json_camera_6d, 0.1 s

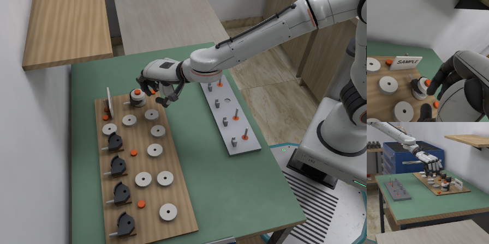R -102 -82 1032, -19 54 82, -77 -60 21, 8, tips 24 45 155, 25 88 156, 9 62 105, -14 57 94, -30 55 85. Base. Camera 827, -1 -64 -77
{"arm": {"position": [-0.102, -0.082, 1.032], "rotation": [-0.606, 0.597, -0.526, -0.773, -0.597, 0.213], "gripper": 0.008, "thumb": [0.024, 0.045, 0.155], "index": [0.025, 0.088, 0.156], "middle": [0.009, 0.062, 0.105], "ring": [-0.014, 0.057, 0.094], "little": [-0.030, 0.055, 0.085]}, "base": [0.000, 0.000, 0.000]}

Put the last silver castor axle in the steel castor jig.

{"arm": {"position": [-0.133, -0.084, 1.034], "rotation": [-0.717, 0.514, -0.471, -0.671, -0.692, 0.265], "gripper": 0.008, "thumb": [0.024, 0.045, 0.155], "index": [0.025, 0.088, 0.156], "middle": [0.009, 0.062, 0.105], "ring": [-0.014, 0.057, 0.093], "little": [-0.030, 0.055, 0.085]}, "base": [0.000, 0.000, 0.000]}
